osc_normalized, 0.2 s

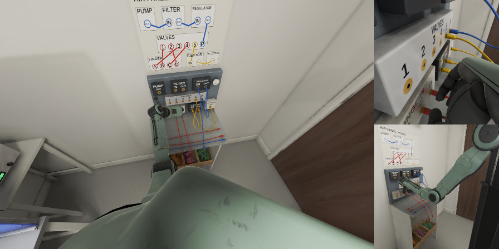R 427 -648 904, 33 -43 -84, -79 -61 1, 7, tips 22 38 129, 24 75 131, 8 52 89, -13 48 80. Base. Head -65 52. Camera 61 -68 1625, 26 -56 -79, -91 -42 0

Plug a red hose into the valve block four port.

[-0.007, -0.001, 0.002, 0.000, 0.000, 0.000, 0.88, 0.000, 0.000, 0.000, 0.000, 0.000, 0.000, 0.000, 0.000, 0.000, 0.000, 0.000, 0.000, 0.000, 0.000, 0.000, 0.000, 0.000]
